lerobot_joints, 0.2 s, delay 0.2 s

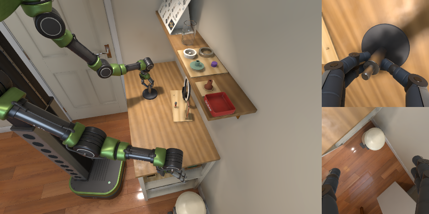R joints 6 39 50 8 -111 12, 691 -275 1034, 30 -4 -95, 90 -31 29, 126, tips 0 -75 146, 12 74 147, -12 74 147. L joints 34 22 61 -16 -98 -47, 501 507 923, 29 -7 -95, -93 21 -30, 19, tips 0 19 145, 12 -17 146, -12 -18 146. Torso joints 834. Base. Camera 639 -553 1917, -2 64 -77, 100 4 1
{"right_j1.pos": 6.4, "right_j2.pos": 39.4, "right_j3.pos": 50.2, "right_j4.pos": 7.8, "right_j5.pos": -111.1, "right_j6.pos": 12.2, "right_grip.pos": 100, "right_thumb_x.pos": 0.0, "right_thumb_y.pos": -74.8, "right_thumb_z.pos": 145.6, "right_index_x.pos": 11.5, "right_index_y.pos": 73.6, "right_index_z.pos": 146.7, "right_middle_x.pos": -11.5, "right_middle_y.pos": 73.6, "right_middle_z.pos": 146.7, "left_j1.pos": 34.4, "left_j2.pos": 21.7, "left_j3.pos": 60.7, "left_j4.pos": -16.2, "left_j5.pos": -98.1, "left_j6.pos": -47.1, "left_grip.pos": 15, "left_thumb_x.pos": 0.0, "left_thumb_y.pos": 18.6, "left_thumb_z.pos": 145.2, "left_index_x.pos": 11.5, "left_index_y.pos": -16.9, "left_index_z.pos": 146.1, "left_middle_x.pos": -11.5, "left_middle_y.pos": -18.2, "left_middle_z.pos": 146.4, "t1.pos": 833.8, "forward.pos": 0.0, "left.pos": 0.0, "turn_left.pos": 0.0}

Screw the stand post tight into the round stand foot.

{"right_j1.pos": 6.4, "right_j2.pos": 39.4, "right_j3.pos": 50.1, "right_j4.pos": 7.8, "right_j5.pos": -111.1, "right_j6.pos": 12.2, "right_grip.pos": 100, "right_thumb_x.pos": 0.0, "right_thumb_y.pos": -74.8, "right_thumb_z.pos": 145.6, "right_index_x.pos": 11.5, "right_index_y.pos": 73.6, "right_index_z.pos": 146.8, "right_middle_x.pos": -11.5, "right_middle_y.pos": 73.6, "right_middle_z.pos": 146.7, "left_j1.pos": 34.2, "left_j2.pos": 21.8, "left_j3.pos": 60.8, "left_j4.pos": -22.6, "left_j5.pos": -77.7, "left_j6.pos": -99.5, "left_grip.pos": 4, "left_thumb_x.pos": 0.0, "left_thumb_y.pos": 4.9, "left_thumb_z.pos": 140.3, "left_index_x.pos": 11.5, "left_index_y.pos": -8.5, "left_index_z.pos": 142.5, "left_middle_x.pos": -11.5, "left_middle_y.pos": -8.4, "left_middle_z.pos": 142.7, "t1.pos": 833.8, "forward.pos": 0.1, "left.pos": 0.1, "turn_left.pos": 0.0}
